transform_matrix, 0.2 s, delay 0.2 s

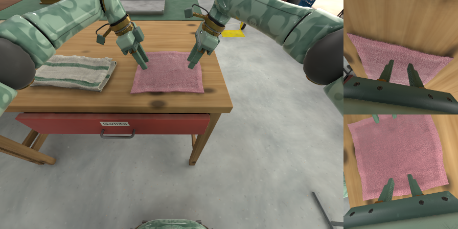R 715 -75 839, 0 40 -92, 100 -1 0, 38. L 711 106 839, -1 -36 -93, 100 -1 -1, 38. Base. Head 0 54. Camera 246 0 1143, 58 0 -81, 0 -100 0
right matrix: 0.006 1.000 0.004 0.715 0.918 -0.007 0.397 -0.075 0.397 0.001 -0.918 0.839; gripper: 0.038
left matrix: 0.003 1.000 -0.013 0.711 0.931 -0.007 -0.365 0.106 -0.365 -0.011 -0.931 0.839; gripper: 0.038
base: 0.000 0.000 0.000
head: 0.001 0.951

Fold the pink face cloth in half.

right matrix: 0.003 1.000 0.011 0.714 0.918 -0.007 0.396 -0.077 0.396 0.009 -0.918 0.816; gripper: 0.025
left matrix: 0.003 1.000 -0.011 0.709 0.931 -0.007 -0.365 0.105 -0.365 -0.010 -0.931 0.814; gripper: 0.026
head: 0.002 0.951
